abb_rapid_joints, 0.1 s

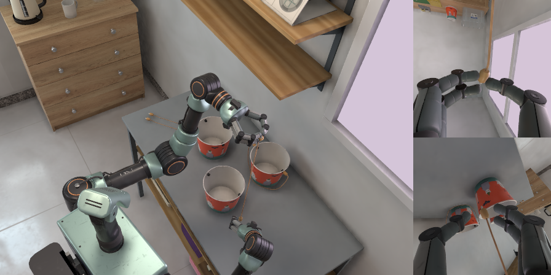R joints 18 3 122 43 -104 -101, 517 -104 205, 38 62 -69, -64 71 29, 38, tips 0 -28 145, 12 27 147, -12 27 147. L joints 88 -14 74 70 -95 -107, 524 -97 713, 7 -98 -18, 100 7 0, 7, tips 0 13 130, 12 -12 131, -12 -8 130. Torso joints 696. Base. Camera -88 -508 1576, 44 46 -77, 75 -66 4
T_ROB_R: MoveAbsJ [17.6,3.3,121.5,43.0,-104.3,-100.8], vmax, fine, tool0;
T_ROB_R: g_MoveTo 37.6;
T_ROB_R: Set_thumb [0.0,-27.8,145.4];
T_ROB_R: Set_index [11.5,26.8,146.6];
T_ROB_R: Set_middle [-11.5,27.0,146.6];
T_ROB_L: MoveAbsJ [88.0,-13.7,74.3,69.9,-94.8,-107.1], vmax, fine, tool0;
T_ROB_L: g_MoveTo 6.7;
T_ROB_L: Set_thumb [0.0,13.5,129.9];
T_ROB_L: Set_index [11.5,-12.1,130.9];
T_ROB_L: Set_middle [-11.5,-8.5,129.6];
Set_torso [695.8];
Set_base [0.0,0.0,0.0];

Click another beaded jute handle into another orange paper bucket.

T_ROB_R: MoveAbsJ [18.3,0.4,119.9,40.5,-104.1,-102.4], vmax, fine, tool0;
T_ROB_R: g_MoveTo 38.0;
T_ROB_R: Set_thumb [0.0,-28.3,145.3];
T_ROB_R: Set_index [11.5,26.7,146.9];
T_ROB_R: Set_middle [-11.5,27.4,146.7];
T_ROB_L: g_MoveTo 2.6;
T_ROB_L: Set_thumb [0.0,11.0,128.0];
T_ROB_L: Set_index [11.5,-9.3,129.3];
T_ROB_L: Set_middle [-11.5,-8.0,129.2];
Set_base [0.2,0.1,0.0];
